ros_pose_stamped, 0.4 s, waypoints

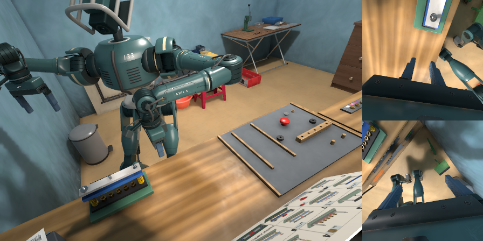R 330 -255 311, 0 0 -100, 0 -100 0, 110. L 415 193 155, 1 0 -100, -86 -52 -1, 36. Base. Camera 858 372 623, -79 -14 -60, -8 99 -13
right_pose: {position: {x: 0.3296, y: -0.2547, z: 0.3105}, orientation: {x: -1.000, y: 0.000, z: -0.001, w: 0.001}}
right_gripper: {position: 0.1100}
left_pose: {position: {x: 0.4146, y: 0.1927, z: 0.1546}, orientation: {x: -0.871, y: 0.492, z: -0.005, w: 0.004}}
left_gripper: {position: 0.0359}
base: {forward: 0.0000, left: 0.0000, turn_left: 0.000}

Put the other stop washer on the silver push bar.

right_pose: {position: {x: 0.3293, y: -0.2547, z: 0.3100}, orientation: {x: -1.000, y: 0.000, z: 0.000, w: 0.000}}
left_pose: {position: {x: 0.3364, y: 0.3229, z: 0.1343}, orientation: {x: -0.871, y: 0.492, z: -0.002, w: 0.000}}
